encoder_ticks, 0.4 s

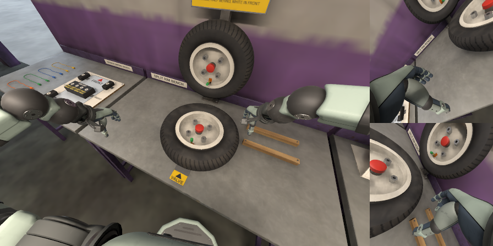R joints 143 33 41 116 45 4 -19, 522 -176 209, 1 -1 -100, 99 10 1, 50, tips 12 -3 104, 12 82 105, 5 37 62, -8 34 55. L joints 169 80 29 125 69 4 -54, 431 361 198, -1 1 -100, -100 6 1, 70, tips 13 2 105, 18 -81 105, 3 -81 105, -10 -81 102. Torso joints 766. Base. Camera 130 13 635, 64 11 -76, 16 -99 0
3672,2418,2511,3363,2555,2088,1827,50,12,-3,104,12,82,105,5,37,62,-8,34,55,3968,2964,2373,3466,2832,2098,1439,70,13,2,105,18,-81,105,3,-81,105,-10,-81,102,766,0,0,2048

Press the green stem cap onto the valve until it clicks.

3676,2430,2501,3357,2554,2084,1812,61,12,-11,104,12,88,104,5,37,62,-8,34,55,3967,2962,2373,3466,2831,2098,1440,70,13,2,105,18,-80,106,3,-80,105,-10,-81,102,766,0,0,2048
